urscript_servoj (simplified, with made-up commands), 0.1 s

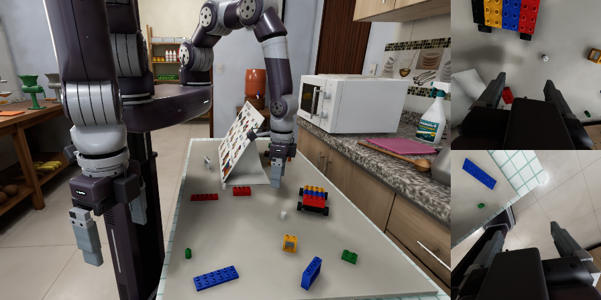R joints 57 35 18 129 -9 -2 -48, 207 -414 985, 0 0 -100, 0 -100 0, 94. L joints -24 46 31 88 0 16 24, 412 30 923, 0 0 -100, 0 -100 0, 78. Torso joints 859. Base. Camera 490 -665 1262, -32 88 -34, 94 35 1
right: servoj([0.9979, 0.6067, 0.3167, 2.2429, -0.1550, -0.0278, -0.8436])
right: rq_move(0)
left: servoj([-0.4231, 0.7968, 0.5339, 1.5311, -0.0073, 0.2750, 0.4261])
left: rq_move(45)
set_torso([0.859])
set_base([0.000, 0.000, 0.0000])

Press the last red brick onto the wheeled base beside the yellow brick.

right: servoj([0.9977, 0.6068, 0.3169, 2.2431, -0.1550, -0.0287, -0.8435])
left: servoj([-0.4344, 0.7608, 0.5714, 1.5921, 0.0062, 0.2140, 0.7303])
set_base([0.000, 0.000, -0.0001])
